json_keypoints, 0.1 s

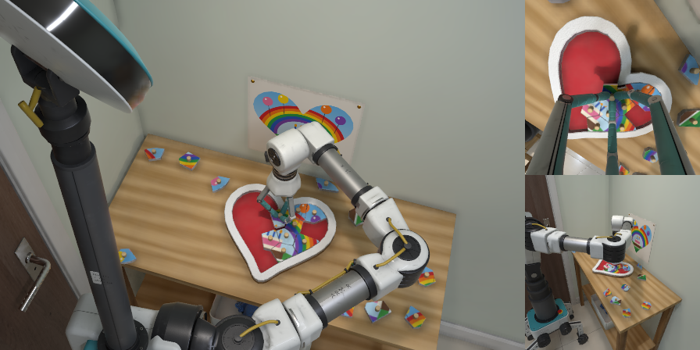R 539 -218 54, 0 0 -100, 15 -99 0, 8, tips 0 -12 199, 9 5 198, -8 4 199. Base. Camera -310 -299 1472, 56 9 -82, 19 -98 2
{"arm": {"points": [539.2, -218.5, 174.2, 537.3, -204.8, 54.2, 541.4, -232.0, 54.2], "thumb": [0.0, -11.8, 198.5], "index": [8.9, 4.6, 198.3], "middle": [-7.6, 4.0, 198.5]}, "base": [0.0, 0.0, 0.000]}

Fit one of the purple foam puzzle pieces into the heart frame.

{"arm": {"points": [539.3, -218.9, 160.9, 538.2, -209.0, 40.9, 541.0, -228.8, 40.9], "thumb": [0.0, -3.9, 195.9], "index": [-1.2, -1.9, 193.7], "middle": [2.4, -1.6, 194.7]}, "base": [0.0, -0.1, 0.000]}
